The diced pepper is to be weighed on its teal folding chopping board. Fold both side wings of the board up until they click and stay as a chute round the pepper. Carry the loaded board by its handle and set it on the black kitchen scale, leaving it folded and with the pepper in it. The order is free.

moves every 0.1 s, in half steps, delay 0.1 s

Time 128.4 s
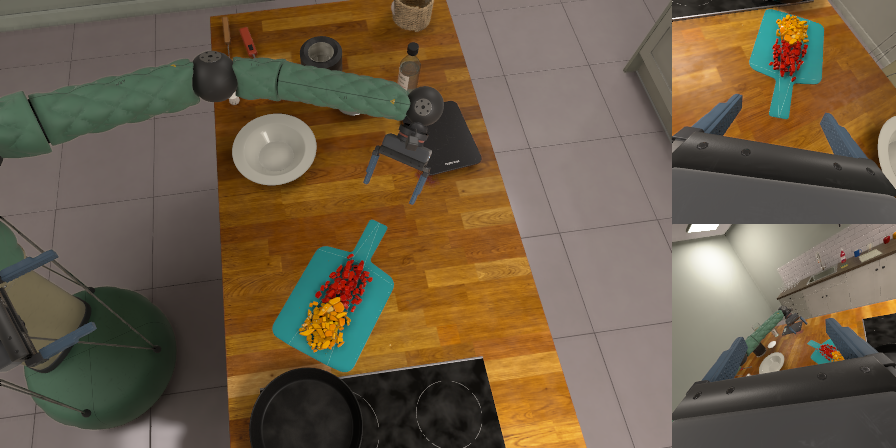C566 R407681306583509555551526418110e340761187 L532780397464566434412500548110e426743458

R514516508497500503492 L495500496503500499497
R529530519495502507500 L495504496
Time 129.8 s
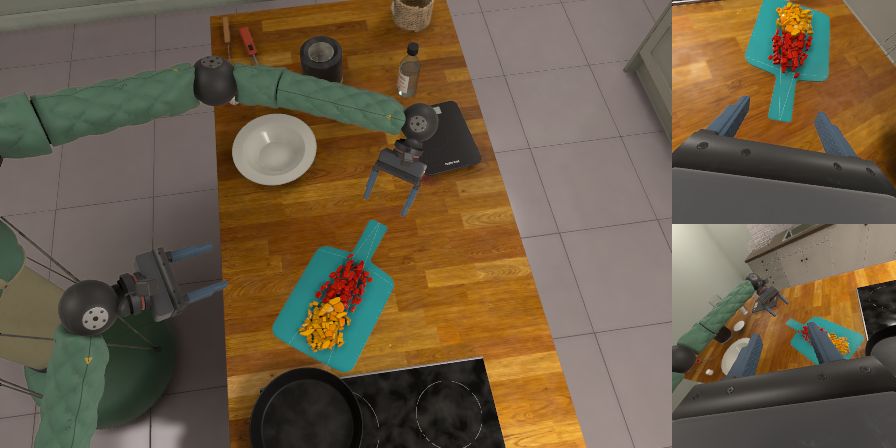C566 R450724331580539545541519411056e358768209 L529791392464567435412500548087e425748459

R565568540489504511492 L492510494501500498497
R565568540491504511500 L492512494
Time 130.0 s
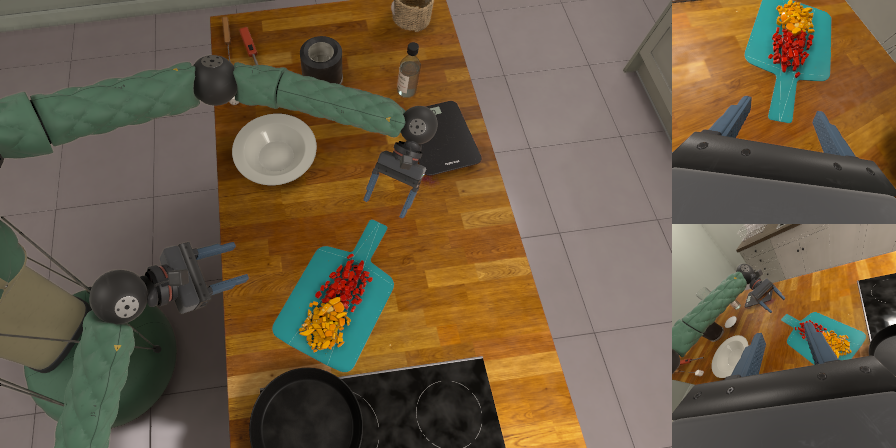C566 R458732336579545542539516410048e361768214 L529792392464567435412500548084e425747459

R566568539491502511493e534504560 L492512492500500500497
R567568541489502511500e536500565 L493512491
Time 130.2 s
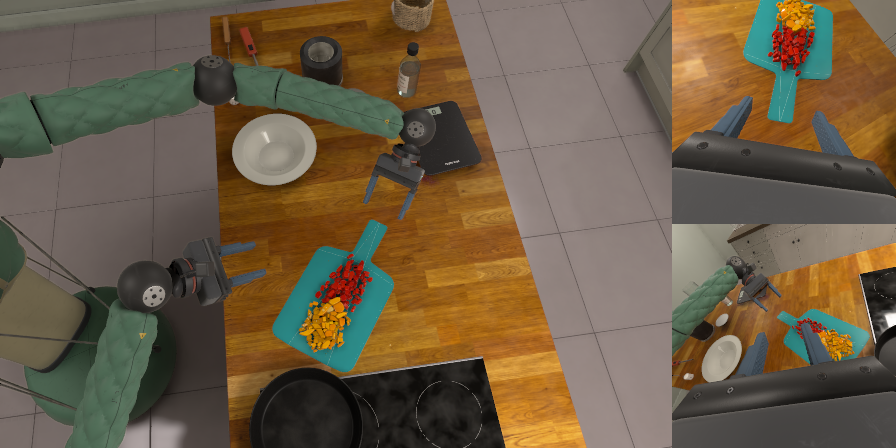C566 R465740340577550540538515409041e365768219 L529794391465567435412500548081e424748460

R568566539489502511492e535498567 L493514491500500500497
R568566539489504511500e536496569 L492512492
